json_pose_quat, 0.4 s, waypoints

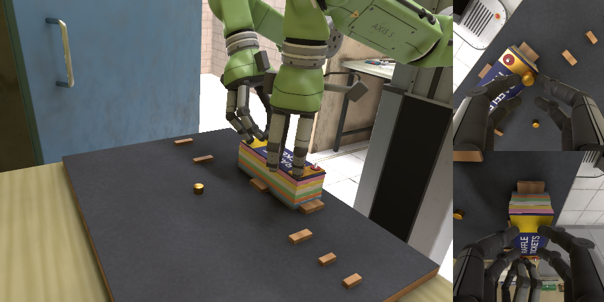R 474 10 998, -3 51 -86, -100 -6 0, 24, tips 18 -20 146, 18 20 146, -18 20 147, -18 -20 147. L 502 113 996, 0 0 -100, 74 67 0, 19, tips 18 18 147, 18 -17 147, -18 -17 146, -18 17 146. Base. Camera 838 465 1235, -48 -76 -43, -86 51 6
{"right": {"position": [0.474, 0.010, 0.998], "rotation": [0.182, -0.700, 0.663, 0.192], "gripper": 0.024, "thumb": [0.018, -0.020, 0.146], "index": [0.018, 0.020, 0.146], "middle": [-0.018, 0.020, 0.147], "ring": [-0.018, -0.020, 0.147]}, "left": {"position": [0.502, 0.113, 0.996], "rotation": [0.000, -0.408, -0.913, 0.000], "gripper": 0.019, "thumb": [0.018, 0.018, 0.147], "index": [0.018, -0.017, 0.147], "middle": [-0.018, -0.017, 0.146], "ring": [-0.018, 0.017, 0.146]}, "base": [0.000, 0.000, 0.000]}

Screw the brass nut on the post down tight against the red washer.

{"right": {"position": [0.473, 0.010, 0.993], "rotation": [0.182, -0.701, 0.662, 0.193], "gripper": 0.029, "thumb": [0.018, -0.020, 0.147], "index": [0.018, 0.024, 0.149]}, "left": {"position": [0.508, 0.128, 0.996], "rotation": [0.001, 0.051, -0.999, 0.000], "middle": [-0.018, -0.017, 0.147]}}
